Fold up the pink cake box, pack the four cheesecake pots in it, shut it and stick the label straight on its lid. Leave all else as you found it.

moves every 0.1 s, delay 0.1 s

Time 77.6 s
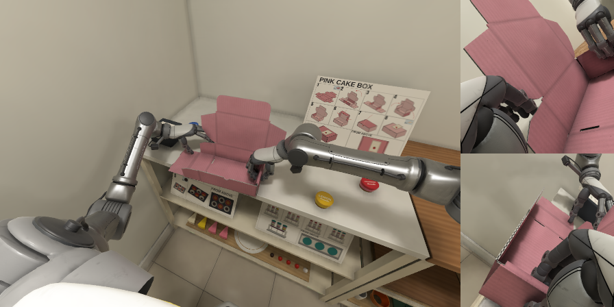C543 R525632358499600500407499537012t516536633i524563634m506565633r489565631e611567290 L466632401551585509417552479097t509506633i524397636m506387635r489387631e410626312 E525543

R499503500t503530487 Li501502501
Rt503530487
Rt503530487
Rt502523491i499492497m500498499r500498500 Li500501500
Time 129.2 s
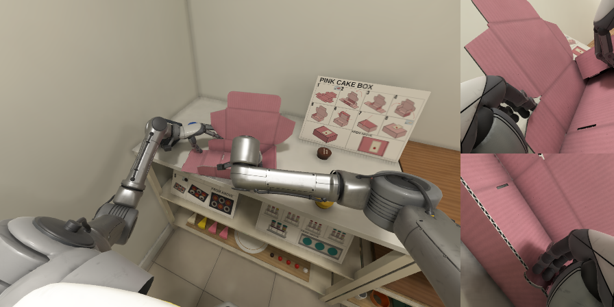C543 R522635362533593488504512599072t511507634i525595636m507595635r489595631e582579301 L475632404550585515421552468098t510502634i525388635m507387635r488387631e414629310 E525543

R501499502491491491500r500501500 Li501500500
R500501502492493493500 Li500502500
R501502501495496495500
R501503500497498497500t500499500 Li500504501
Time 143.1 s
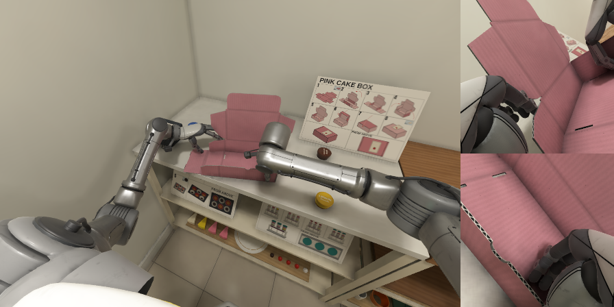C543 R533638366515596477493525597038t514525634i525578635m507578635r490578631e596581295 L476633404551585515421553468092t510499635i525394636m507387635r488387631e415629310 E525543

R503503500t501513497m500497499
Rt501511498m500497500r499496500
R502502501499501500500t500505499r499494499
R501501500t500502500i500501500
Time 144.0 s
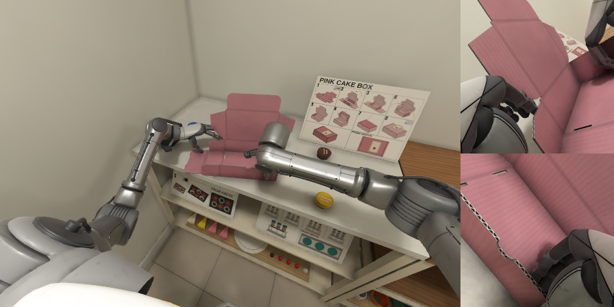C543 R533638366516596476493526596029t515529633i525573634m507575635r489576632e595581295 L475633404551585515422553468092t510499635i524394636m507387635r488387631e415629310 E525543

Rt500499501m500500501
hold
hold
hold
Ri501504501
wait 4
R501500499501501500500
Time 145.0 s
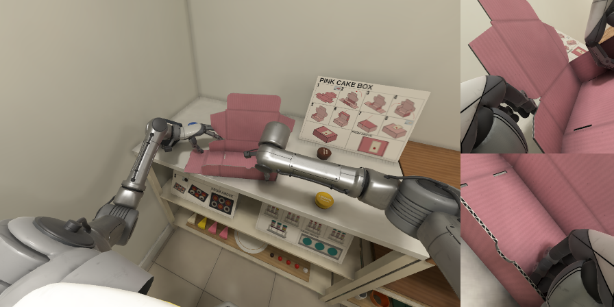C543 R533638366516596476493526596031t515527634i525573634m507575636r489575632e595581295 L475633404551585515421553468092t511498635i524394636m507387635r488387631e415629310 E525543

R501499499503501500500 Li501501500
R500498499505500499500i500503501 L502507499500501498500
R499496498506500499500t500497500i500503501m500502500r500505499 Li501501500
R498495498508500500500t500501500i500499500m500499500r500497499 L502507500499501498500
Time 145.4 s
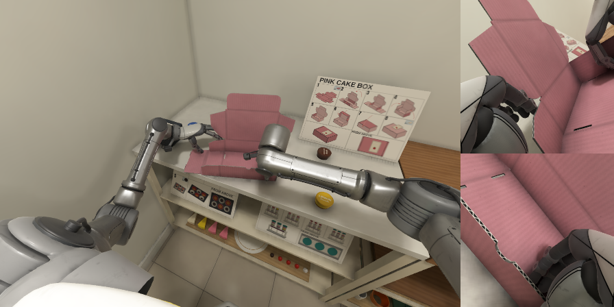C543 R533637366516597482494519598034t515526634i525577636m507576636r489573632e596582294 L475633404551585515421553468092t510498635i524394636m507387635r488387631e415629310 E525543

R498495498510500500500t500498500i500501500m500502500r500499500
R498495498513500500500t500498500r500504500 L502507499499501498500i501501500
R499495498515500500500r499507500 L502507499i501502501
R499496498515500500500r499507500 L502507499499501498500
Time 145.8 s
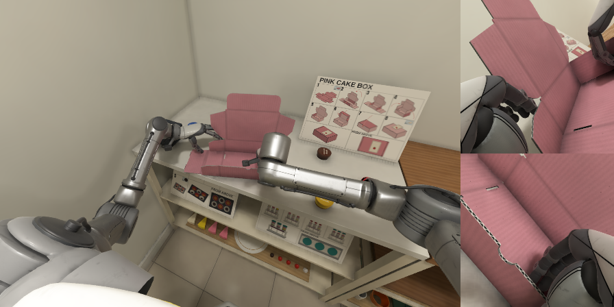C543 R532635366516599500494501600038t514524634i525578636m507577636r489577631e600586291 L475633404551585513421552467092t510499635i525394636m507387635r488387631e415629311 E525543

R499496498515500500500e507509492 Li501503501
R500497497512500500500 L502507499
R500498498508500500500 Li500502500
R500499499504500500500r500499499
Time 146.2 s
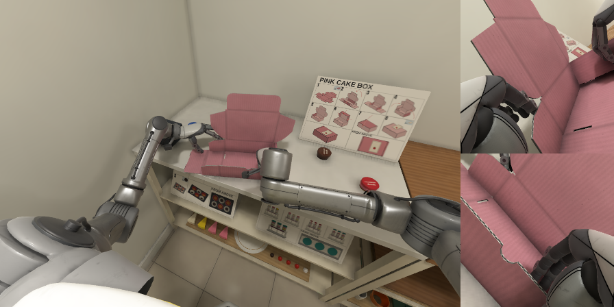C543 R531633366516597517494484598038t514524634i525578636m507578636r488581631e602589288 L475633405551585512421552467092t510499635i525395637m507387635r488387631e414628311 E525543

hold
Rr500498500 Li500503501
hold
Rr500498500
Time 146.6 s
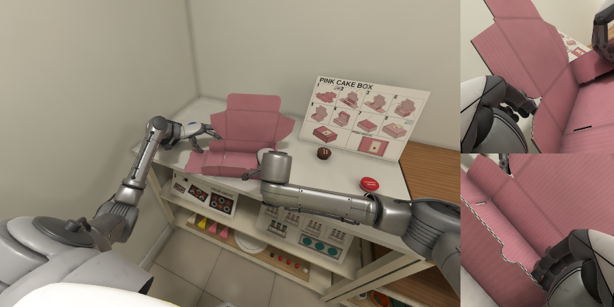C543 R531633366516597518494482598039t514523634i525578636m507578636r488580631e602589288 L475633405551585512421552467092t510499635i524396637m507387635r488387631e415628311 E525543

Rr500498500 Li501500500
Rr500497500
Li501499500
Rt500501499
Li501499500
Li501499499
Rt500501500 Li501498499
R500500500499500500500i500501500m500501500r500499500 Li501497499
R500501500496500499500t500501500 Li501495498
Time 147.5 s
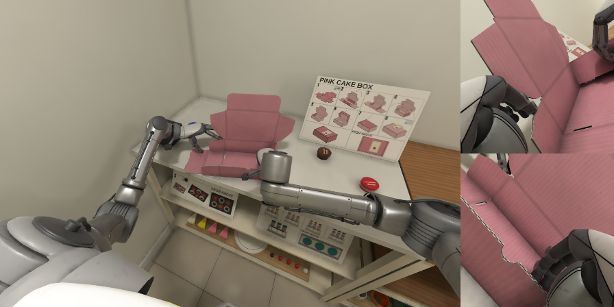C543 R531633366516597518493483598038t514524634i525578636m507578636r489578631e602589288 L475633405551585512421552467092t510499635i524394637m507387635r488387631e415628311 E525543

R499503501492500497500t500499500i500501500m500501500r500501500 Li501494498
R499505501488499495500 Li501493498
R498506501485498494500t500498500i500501500m500502500r500503500
R497506501484498494500i500501500 Li501493498
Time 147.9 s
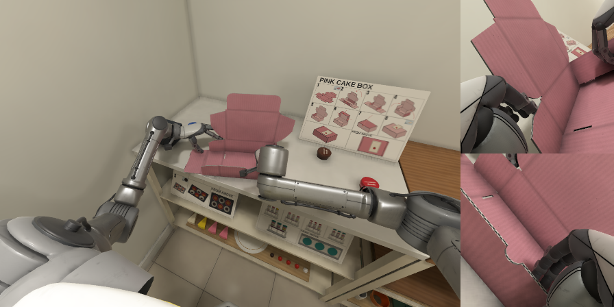C543 R531635366520598508492494599040t514523634i525579636m507579636r489579631e599586291 L475633405551585512421552467093t510499635i525392636m507387635r488387631e415628311 E525543

R497505501484499495500t500500501i500499500m500499500r500501500
R498504500487499496500i500499500r500499500
R499503501491499497500t500502500i500498500m500497500r500497500
R500502501495500498500
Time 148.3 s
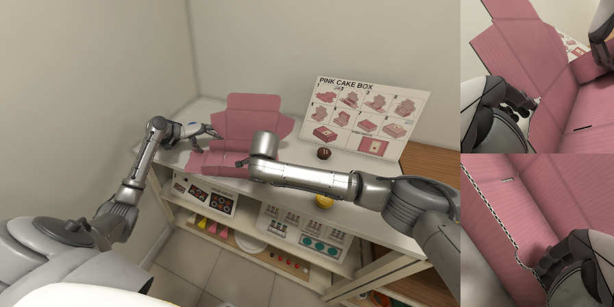C543 R530637366528595485490518598040t514522635i525578636m507578636r489580631e591580297 L476633404551585512421552467096t510499635i525386634m507387635r488387631e415628311 E525543

R500502501t500502500i500498500r500498500
Rt500501500r500498500 Li500499500
R501502500
R503501499501500501500 Li501500500
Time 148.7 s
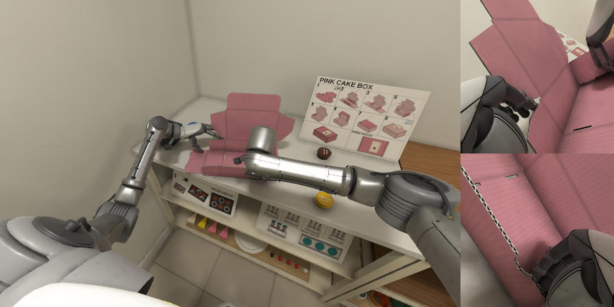C543 R530637366529594483491521597036t514524634i525576635m507577636r489577631e590580298 L476633404551585512421552467096t510499635i525387635m507387635r488387631e415628311 E525543

R504501499501500502500
R505500499502500502500 Li501500500
R506499499502501502500i500501500
R506498499502501502500r499500500
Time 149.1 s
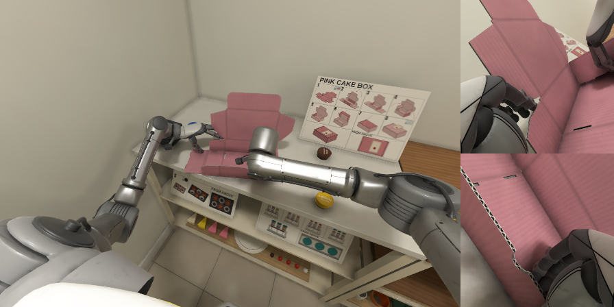C543 R531637366527595485490518598036t514524634i525576635m507577636r489577631e593581296 L476633404551585512421552467096t510498635i525387634m507387635r488387631e415628311 E525543

R505497499502500502500 Li501501500
R505497498502500501500
R505497498502500501500t500498500i500502500m500502500r500502500
R505497499502500501500r500502500 Li501501500
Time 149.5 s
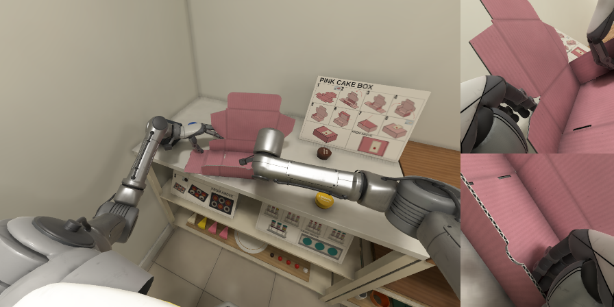C543 R532637366525596487490516598037t514524634i525577635m507577636r488577631e595581295 L475633404551585512421552467095t510498635i525387634m507387635r488387631e415628311 E525543

R504498498502500501500t500498500i500503500m500502500r500503500e506498498 Li501503501
R502499497502500501500t500497500i500503500m500503500r500505500 L502507499499501499500i500504502
R502500497 Li500504501
R502500497501499501500t499496500i500504500m500504500r499506500 Li500505501
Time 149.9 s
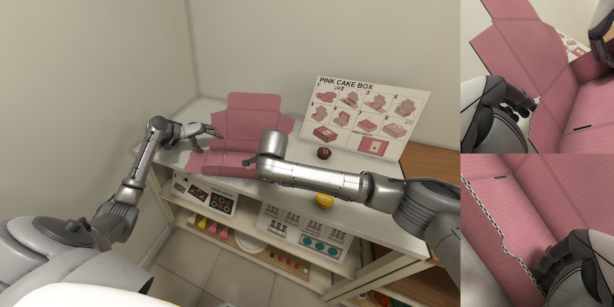C543 R533636365524597490490512599043t514521634i525580635m507580636r489582631e598581294 L475633405551585511421551467094t510499635i525389635m507387635r488387631e414628312 E525543

R501500496502499501500t500498500i500502500m500501500r499503500 L502507499499500498500
R501500496502499501500t499496500i500504500m500504500r499506500 Li501506502
R501500496t500498500i500501500m500502500r500502500 Li501507502
R501500496502500501500t499496500i500504500m500504500r500505500
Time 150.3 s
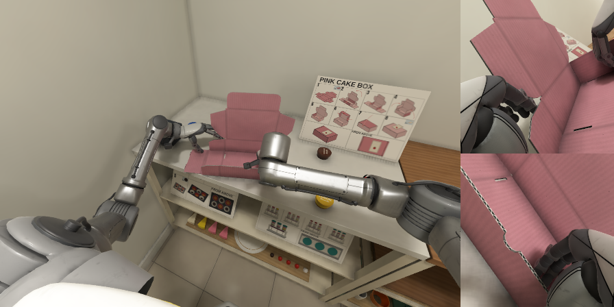C543 R534636364523597493488510599051t513518634i525584635m507584636r488587631e600582292 L475633405551585510421551466093t510499635i525393636m507387635r488387631e414628312 E525543

R502500497502499501500t500499500i500502500m500501500r500501500 Li500504501
R503500497501497501500t499496500i500504500m500504500r500504500 L502507499499501499500
R504500497501494501500t500498500i500502500m500502500r500501500 Li500502500
R506500497501489502500t499496500i500504500m500504500r499504500 L502507499499500498500i501501500
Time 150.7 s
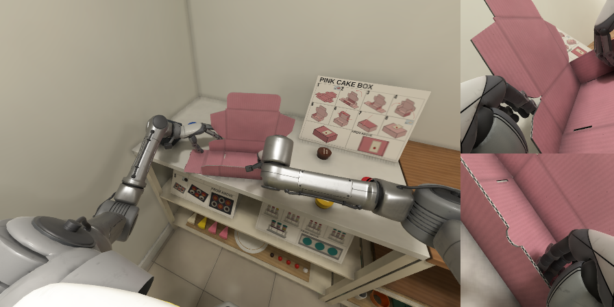C543 R534636363522598495486508599056t513515634i525587635m507587636r489590631e602583291 L476633405551586510421551465091t510499635i524395637m507387635r488387631e415627312 E525543

R508499498500485503500t500498500i500502500m500501500r499501500
R509499499500483503500t499497500i500503500m500503500r499504500
R510499499500482503500r499502500
R510500499500482503500t500497500i500502500m500503500r500503500 L501507498499501498500
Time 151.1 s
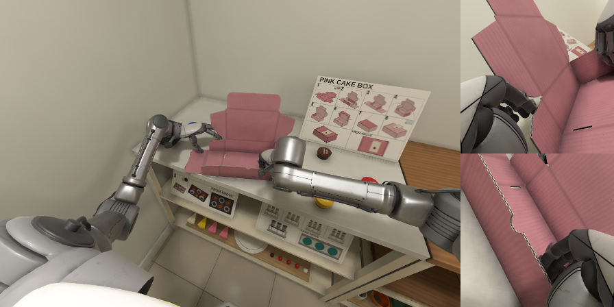C543 R537636363519598501463506593064t512511634i525591635m507591636r488594631e610581286 L475633405551586509421550465091t510499635i525396637m507387635r488387631e414627312 E525543

R510500499499482504500i500502500
R510500499499482504500e515486493 L502507499499500498500i500501500
R509499499499482503500i500499500m500499500
R509499501499482503500t500504500i500496500m500498500r500499500
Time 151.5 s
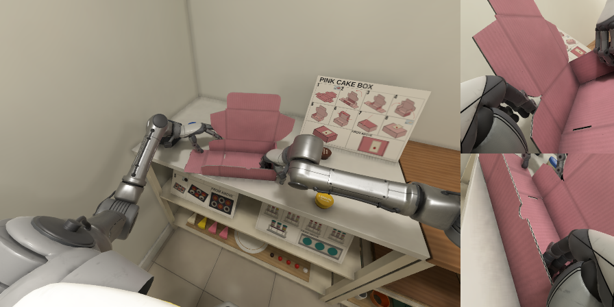C543 R541636362514599505439505579068t512509634i525593635m507593636r489596631e617575283 L475633405551586508421550464091t511498635i525396637m507387635r488387631e414627313 E525543

R507499503498483503500t501513499i499492500m500496499r500498500 L502507498499500498500
R507499505498483503500t501524497i499487499m500493499r500496500
R506498506497483503500t501522497i499487499m500491499 Li500502501
R505499506497484503500t499493500i501502500m500498500r500492500 L502507498499500499500
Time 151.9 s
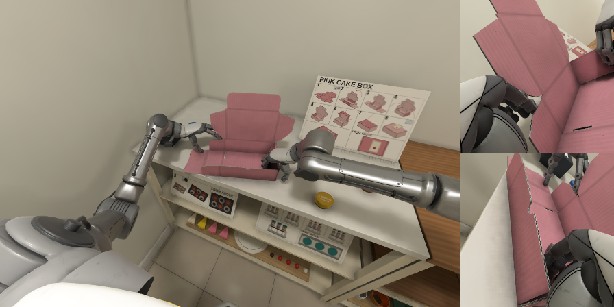C543 R543636364510599506423504563048t514522633i524584635m507588635r489595631e618570283 L475633405550586507421549464091t510498635i525396637m507387635r488387631e414627313 E525543

R504498507497484503500t498488502i501504501m500498501r500492500
R505498507497484503500r500492500 L502507498499500498500
R505498506498484503500t500500501i500498500m500497500r499501500 Li500501500
R505499506498484503500t500503500m500499500r499500500 L501507498499500498500i500500499
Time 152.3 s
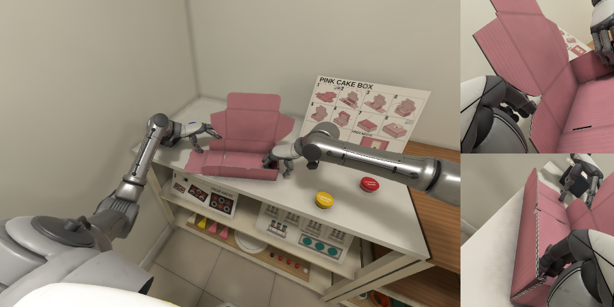C543 R545635367504600503408502540049t513519634i525583636m507584636r489587631e615566287 L475633405550586506421549463091t510498635i524396637m507387635r488387631e414626313 E525543

R504499506497485502500t501508499i500496499m500498499r500499500 Li500499499
R503498504498487502500t500500499i500499500m499497500r500494500 L502507498499500498500i500498499
R502498503499491501500t500498500
R502499501499496500500 L502506498499500498500i500500501
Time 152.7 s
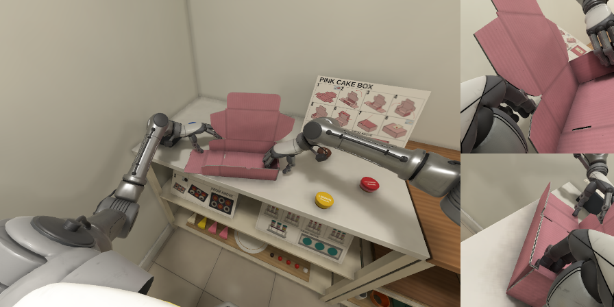C543 R546635369500600501402500520043t514523634i525581635m506583636r489584631e610569290 L475633405550586505421548463091t511498635i524395636m507387635r488387631e414626313 E525543

R501499500499499500500m500498499 Li501495500
Rm500498499 L501506498i501494499
R501500499m500498499 Li501495498
Li500497499
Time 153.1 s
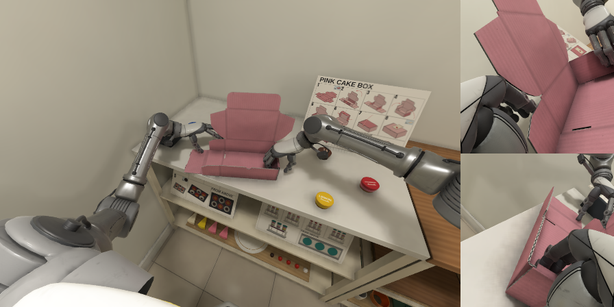C543 R546635369500600500402500518045t514521634i525581635m506582635r488582631e609569291 L475633405550586505421548463093t511498635i525391636m507387635r488387631e414626314 E525543

Rm500498500
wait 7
Rm501498499
hold
Rt500503500i500497500m500499500r500497500
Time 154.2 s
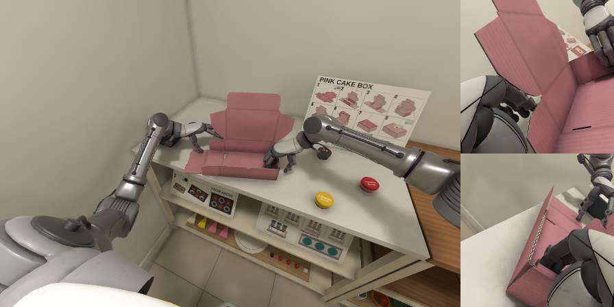C543 R546635369500600500402500518045t514520634i525581635m507581635r488582631e609569291 L475633405550586505421548463095t511498635i525388635m507387635r488387631e414626314 E525543

R500499499t501505500i500495500m499500500r500495500
R499499499500499499500i500495500r500500501
R498500499500499498500t501504500i500501500r500501500e494495506
R498500499500499498500t501503500i500501500r500502500
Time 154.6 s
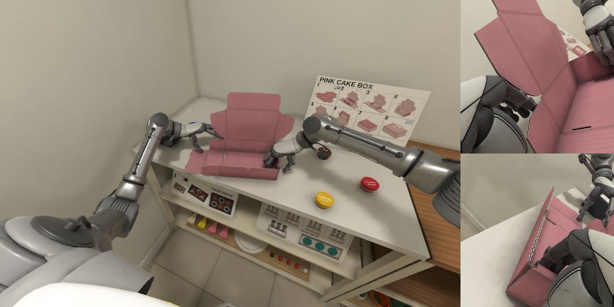C543 R546635369501600500402501517038t514525634i525578636m506581635r488581632e608568291 L475633405550586505421548463095t511498635i525388635m507387635r488387631e414626314 E525543

R497499500500499498500t501503500i500501500
R497499500500499498500t501503500
R497500500500499498500t501503500
R497500499500498498500t500503500
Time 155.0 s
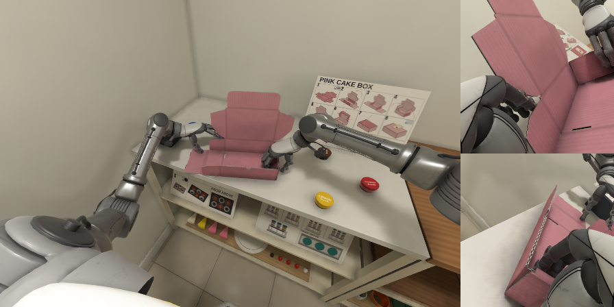C543 R545635369504600500401504516035t515529634i525579636m506581635r488582632e607566293 L475633405550586505421548463095t511498635i525388635m507387635r488387631e414626314 E525543

R497500499499498498500t500503500
R498499499499499498500
R498499499500499499500t500502500
R499499499501499501500t500502500 Li501500500
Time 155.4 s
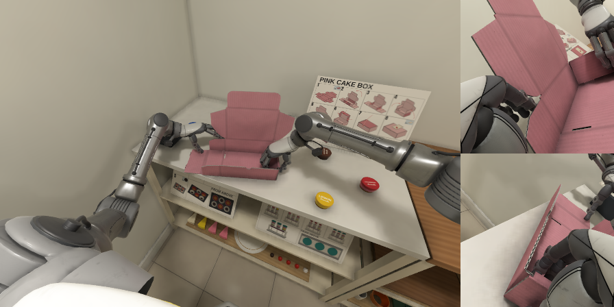C543 R544635369507600499401507514032t516532634i525579636m506581635r488582632e605566294 L475633405550586505421548462095t511498635i525388635m507387635r488387631e414626314 E525543

R500499499501499505500t500502500
R502499499501500509500t500502500
R503500499501500511500t500502500
R503499499502500512500t500502500
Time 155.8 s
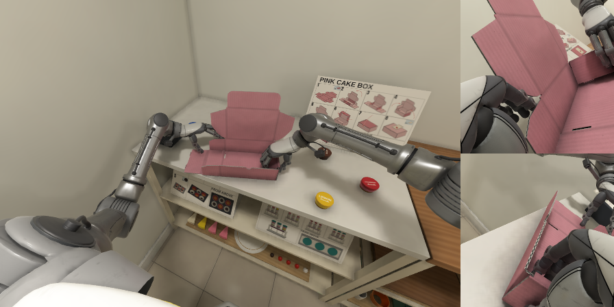C543 R543635369498600500401498513031t516534634i525580636m506581635r488582632e606568293 L475633405550586505421548462095t511498635i525387635m507387635r488387631e414626314 E525543

R503499499502500512500t500502499i500497499m500499500r500499500
R503499499501500511500t501514495i499490498m500495499r500497499
R502499499501500510500t502525490i498483496m500492498r500496499
R501500499501500508500t503527488i498483496m500492498r500496499
